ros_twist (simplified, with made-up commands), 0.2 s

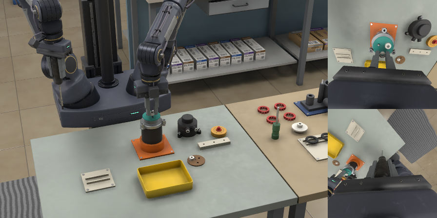R 338 -234 326, 0 0 -100, -67 -74 0, 29. L 424 65 166, 0 0 -100, 1 100 0, 17. Base. Camera 1968 -353 1146, -82 24 -52, 30 95 -2

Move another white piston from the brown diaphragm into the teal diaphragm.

right_twist: {linear: {x: 0.000, y: 0.000, z: 0.000}, angular: {x: 0.00, y: 0.00, z: 0.00}}
right_gripper: {position: 0.019}
left_twist: {linear: {x: -0.004, y: 0.003, z: -0.003}, angular: {x: 0.00, y: 0.00, z: 0.00}}
left_gripper: {position: 0.011}
cmd_vel: {linear: {x: 0.000, y: 0.000}, angular: {z: 0.00}}
